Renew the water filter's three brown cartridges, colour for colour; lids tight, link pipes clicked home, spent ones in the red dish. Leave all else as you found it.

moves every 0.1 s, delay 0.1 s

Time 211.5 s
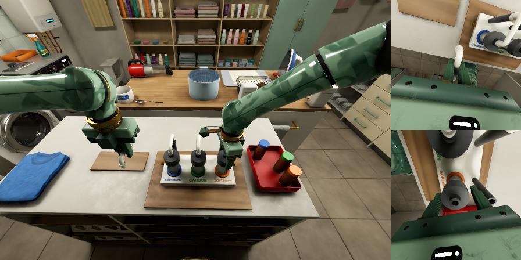C545 R525618328499600500476500597068e571513303 L447592313500600500600500500011e381530283 E500545

R500500500500484500500
R501500500501496500460
R500500499501500500460
R500499499500500500460
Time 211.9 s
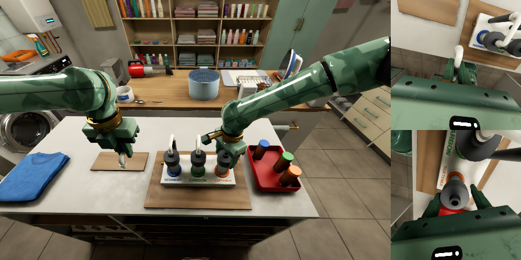C545 R525618328499600501448499586064e576517304 L447592313500600500600500500011e381530283 E500545

R499499500500501500490
R499499500500507500490
R499499500500519500490
R499499501500529500500
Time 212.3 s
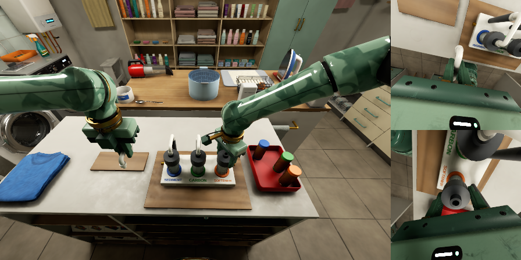C545 R525618328500600500450499587057e575517304 L447592313500600500600500500011e381530283 E500545

R499499501501533501500
R499499501501526500500
R499499501500514500500
hold
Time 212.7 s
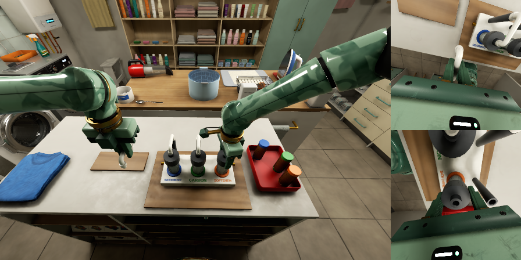C545 R525618328500600500484500599057e572514304 L447592313500600500600500500011e381530284 E500545

hold
R500499501501504500511
hold
hold
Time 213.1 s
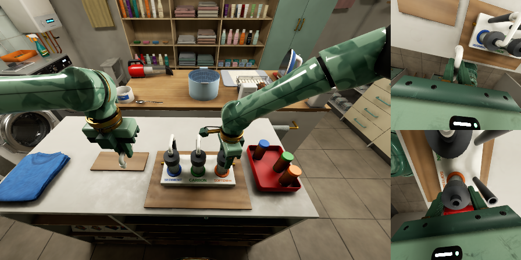C545 R525618328500600500487500599061e572513304 L447592313500600500600500500011e381530283 E500545

R500500500
R500498499
R500491499500499501500
R500480500500498501500 L501499500
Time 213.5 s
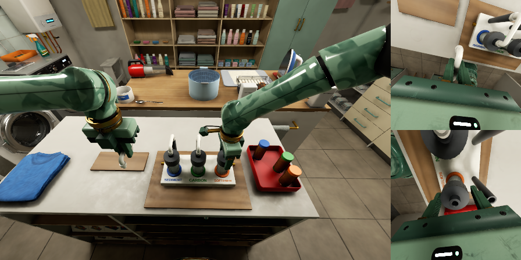C545 R525618328500600501489499599068e571513303 L447592313500600500600500500011e381530283 E500545

R500462500500496500500 L509499502
R501448499500494500500 L519499505
R508449498499495500500 L536499510
R519460496499497500500 L551499515
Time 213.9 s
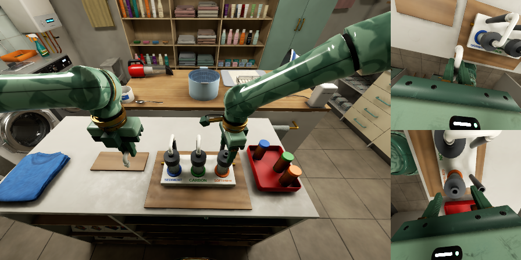C545 R525603328499600501484499599068e576505299 L451592314500600500600500500011e385530286 E500545

R537477494499501500500 L560499518500500499500
R553492491500504500500 L562499518
R562498488500506500500e552505474 L563499518
R564499487499506500500e561518470 L563499517
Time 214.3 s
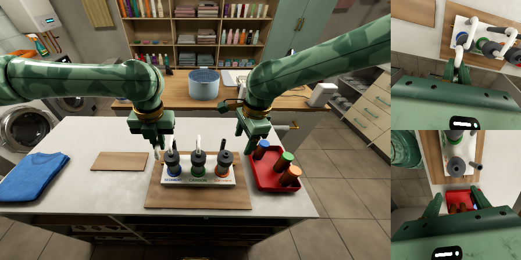C545 R539592326499600501484499599068e590499290 L473592321500600499600500500011e405527300 E500545

R565500487499506499500e565533466 L563499517
R565501488499506499500e563542461 L563499518
R563501488499506499500e555547458 L562499518
R560501488499506499500e543543458 L560501517
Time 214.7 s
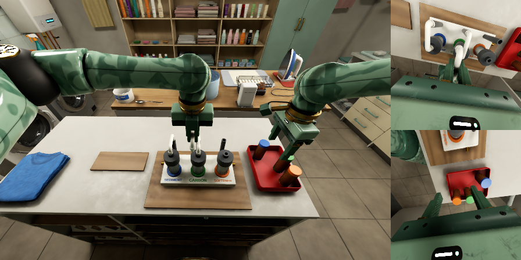C545 R565592322499600501492499600068e616511276 L499592329500600499600500500011e431528308 E500545

R547501490500505499500 L553512513
R531501494500504499500 L544523508
R514500497 L528526504501500499500
R504500499 L515521502
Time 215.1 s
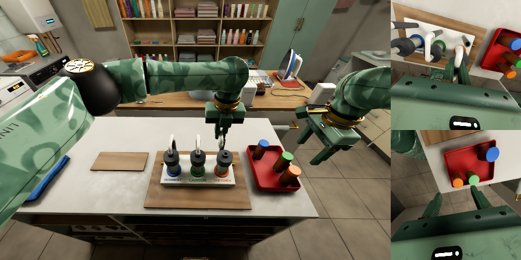C545 R584592319498600501499499600068e629524262 L521597336500600500600500500011e455534307 E500545

L506511501
L502504500
hold
hold
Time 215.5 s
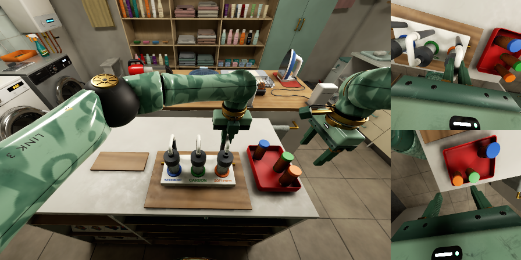C545 R586592319499600501500499600068e630524261 L526602336500600500600500500011e460538306 E500545

hold
hold
hold
L499500499
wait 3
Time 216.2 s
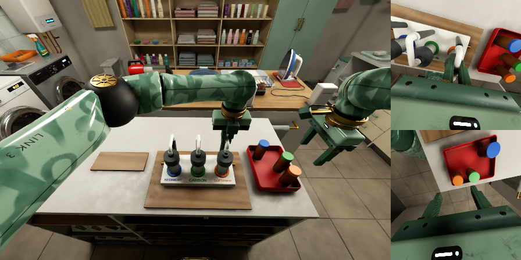C545 R586592319499600501500499600068e630524261 L525602336500600500600500500011e460538306 E500545

L501503500
L501507500
L501509500
L500508500
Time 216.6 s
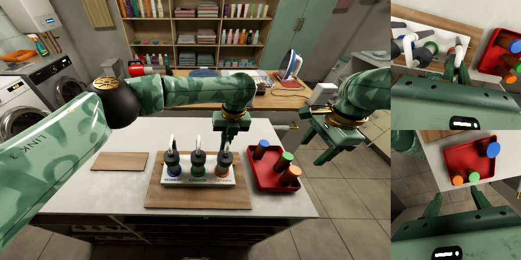C545 R586592319499600501500499600068e630524261 L526604336500600500600500500011e460539306 E500545

hold
L499501500
hold
hold
L499504500500500500500
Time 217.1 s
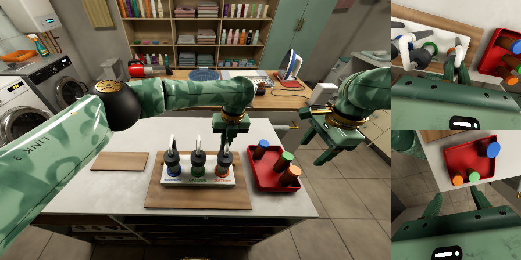C545 R586592319499600501500499600068e630524261 L526606336501600500600499500011e460541306 E500545

L499508500
L500510500
L500510500
hold
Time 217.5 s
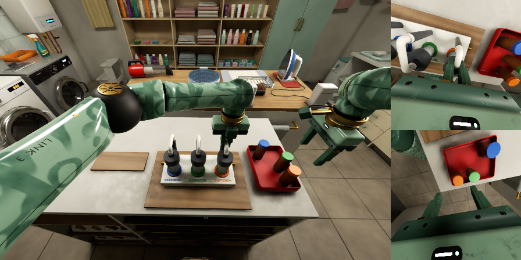C544 R586592319499600501500499600068e630524262 L526608337501600501600499500011e461542306 E500545

hold
L499507500
L499503500
L499500500
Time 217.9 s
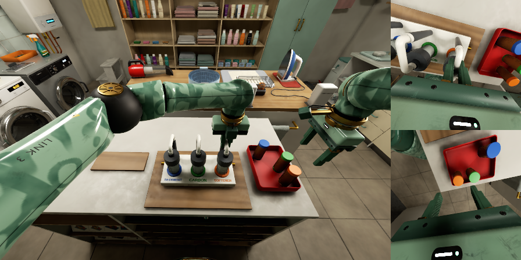C545 R586592319499600501500499600068e630524262 L526608336501600501600499500011e461542306 E500545

L499497500
hold
hold
L500498500
L500499500499500500523
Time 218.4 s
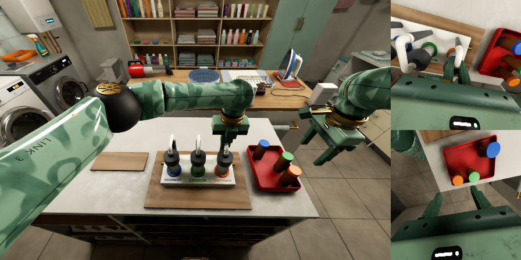C545 R586592318499600501500499600068e629524261 L526608336501600500600499500011e460542306 E500545

hold
hold
hold
L499498499
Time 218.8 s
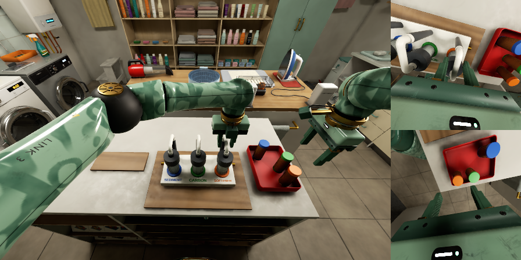C545 R586592318499600501500499600068e630524261 L526608336501600500600499500034e461542306 E500545

L499491499
L499481499
L498467498
L494458495501500500507
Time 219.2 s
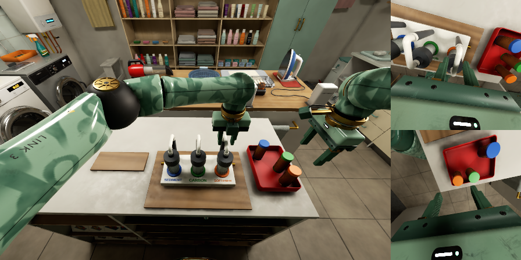C545 R586592318499600501500499600068e630524261 L525603336501600500600499500034e460540306 E500545

L481463485
L466474474500500500509
L455482467
L451485464499500500508
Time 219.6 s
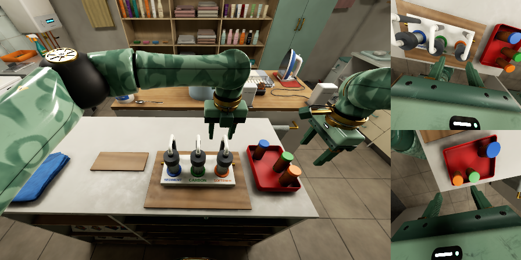C545 R586592319499600501500499600068e629524261 L516589329501600501600499500050e449529307 E500545

L452487463
L455488465499500501500
L465491473
L477495482
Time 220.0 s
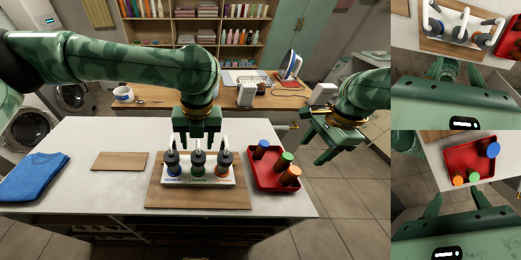C545 R586592319499600501500499600068e630524261 L497583314502600501600498500058e427521306 E500545

L489498491
L496500497499500501503
hold
hold
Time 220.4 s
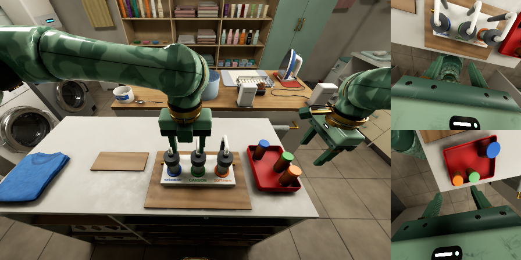C545 R586592318499600501500499600068e630524261 L493583311501600500600499500061e421519304 E500545

hold
hold
hold
hold
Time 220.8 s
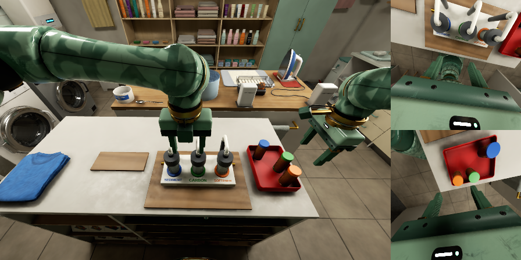C545 R586592319499600501500499600068e630524261 L493583311501600500600499500061e421519304 E500545

hold
hold
hold
hold
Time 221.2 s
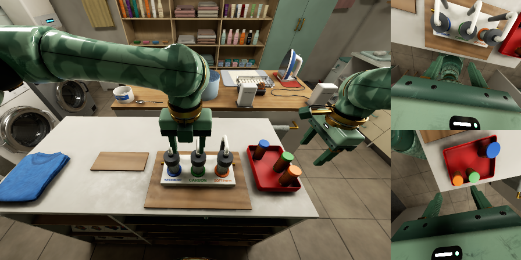C545 R586592319499600501500499600068e630524261 L493583311501600500600499500061e421519304 E500545

done
